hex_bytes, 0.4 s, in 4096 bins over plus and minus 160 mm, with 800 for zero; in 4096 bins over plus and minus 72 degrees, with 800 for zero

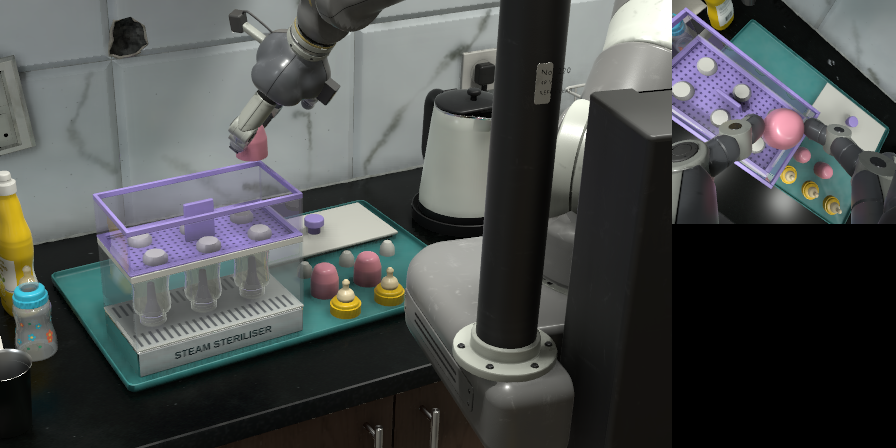R -109 561 1433, -43 80 41, 45 -20 87, 36, tips 0 -31 176, 30 111 167, 0 29 178, -30 111 167. Base. Camera 874, 0 44 90, 100 -1 0

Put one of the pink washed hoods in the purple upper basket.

90771888C6FB79C971DB1800800800800800800800800800800800800800800800
